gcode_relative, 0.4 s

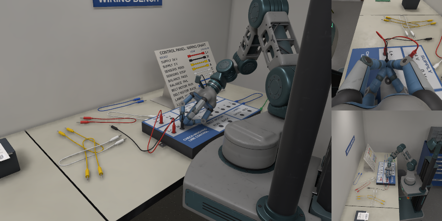R 341 -143 891, 25 74 -62, 57 -63 -53, 3, tips 0 -14 154, 13 0 155, 0 8 152, -9 0 153. Base. Camera -93 601 1317, 53 -75 -41, -82 -58 0

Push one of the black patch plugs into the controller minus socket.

G91 G1 X0.2 Y0.6 Z-2.2 A-1.2 B0.5 C-0.2 S0.0
